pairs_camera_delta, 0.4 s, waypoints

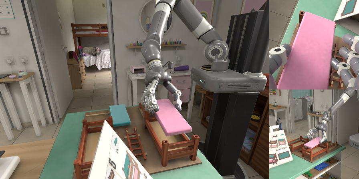R 123 70 575, 17 91 -37, -90 0 -43, 102, tips 0 -60 175, 30 65 178, 0 65 178, -30 48 179. Base. Camera 438, -2 -93 -36

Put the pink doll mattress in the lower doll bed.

position x=+2 y=+11 z=+3 rotation rx=+1.3 ry=+0.0 rz=+0.2 grip=-15 thumb thumb_x=+0 thumb_y=+12 thumb_z=+0 index index_x=+0 index_y=+0 index_z=+0 middle middle_x=+0 middle_y=+0 middle_z=+0 ring ring_x=+0 ring_y=-15 ring_z=-2 | base forward=+0 left=+0 turn_left=+0.0
